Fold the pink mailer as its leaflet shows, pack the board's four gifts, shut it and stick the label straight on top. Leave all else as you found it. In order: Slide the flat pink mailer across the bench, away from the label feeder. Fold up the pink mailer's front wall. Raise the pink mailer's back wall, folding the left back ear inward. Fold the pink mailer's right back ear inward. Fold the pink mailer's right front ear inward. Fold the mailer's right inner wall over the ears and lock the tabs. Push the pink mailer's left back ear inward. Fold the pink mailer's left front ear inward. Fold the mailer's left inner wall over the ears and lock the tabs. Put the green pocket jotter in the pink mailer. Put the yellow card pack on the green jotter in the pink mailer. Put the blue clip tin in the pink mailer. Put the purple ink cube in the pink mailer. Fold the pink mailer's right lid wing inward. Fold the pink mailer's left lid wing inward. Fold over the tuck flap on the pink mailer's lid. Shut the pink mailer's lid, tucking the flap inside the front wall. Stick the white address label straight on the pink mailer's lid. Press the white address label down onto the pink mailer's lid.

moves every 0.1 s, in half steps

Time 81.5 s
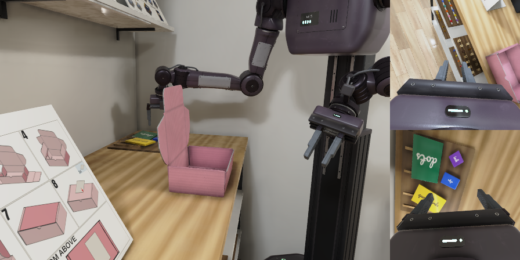C512 R464564578499597524600499508109e558516565 L570555420447577465426478563032e658464390

R417506570501530503500
R417506570501528503500
R418506569501528503500
R424504565501526503500
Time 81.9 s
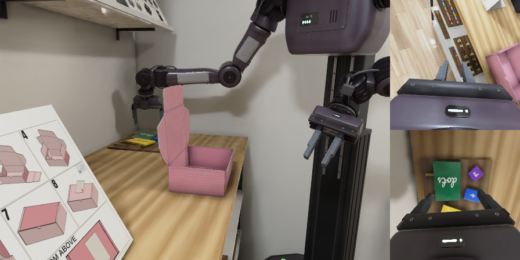C512 R446566592504597524599499486109e537508568 L570555420447577465426478563032e658464390

R453500543501516503500
hold
hold
R504494500502500501500
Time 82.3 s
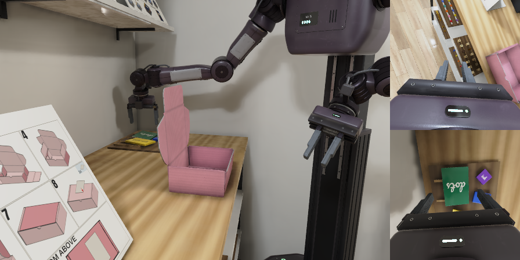C512 R442566596504597524598500481109e529503569 L570555420447577465426478563032e658464390

hold
hold
R503520511501502510494
R507542520504502518500e529518509
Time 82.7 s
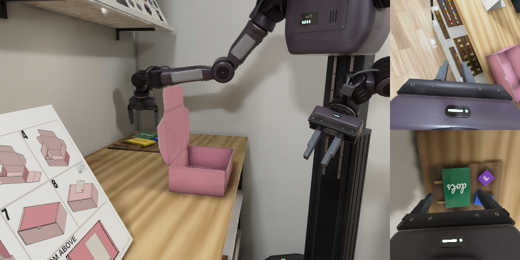C512 R442570597500597525598505480109e530503569 L570555420447577465426478563032e658464390

R510554515502502513500e518510508
R505552507500500504504
R502542501
R502528501
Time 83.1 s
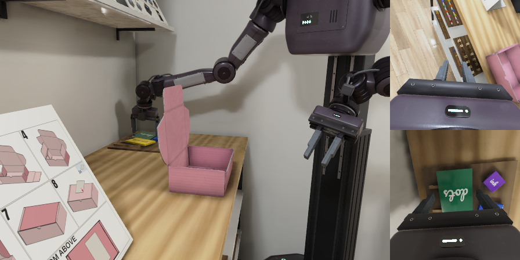C512 R443580599497597525598508480103e531504570 L570555420447577465426478563032e658464390

R503512499
R503502499501500503500
hold
R504498500500500500460
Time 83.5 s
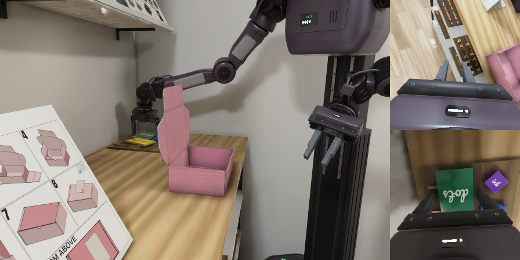C512 R443582599496597526598509480103e531504570 L570555420447577465426478563032e658464390

R503498499500500500460
R503498499500500500460
hold
R503496499500500500460
